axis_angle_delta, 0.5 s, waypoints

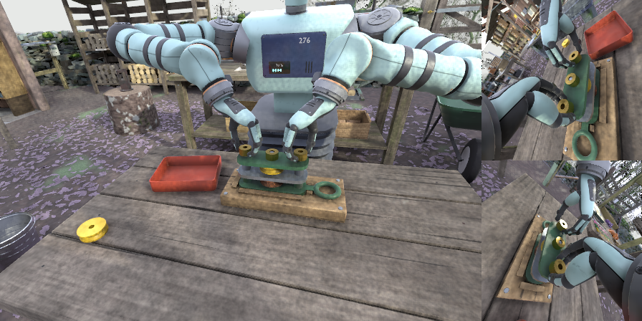R 467 -63 124, 0 -2 -100, 40 92 -2, 28, tips 13 20 104, 18 61 105, 3 61 105. L 466 59 124, -1 2 -100, -71 71 2, 29, tips 14 -20 104, 18 -61 105, 4 -61 105. Base. Camera 932 79 377, -82 -27 -50, -28 96 -7

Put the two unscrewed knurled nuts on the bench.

right position: 0.2 0.2 0.2; rotation: 0.01 -0.01 -1.00 61.9; gripper: 2.6; thumb: 0.0 0.5 -0.1; index: 0.0 -0.2 0.0; middle: 0.1 -0.1 0.0
left position: 0.2 0.1 0.1; rotation: -0.02 0.00 -1.00 62.2; gripper: 2.6; thumb: -0.1 -0.5 -0.1; index: -0.1 0.3 -0.1; middle: 0.0 0.1 0.1
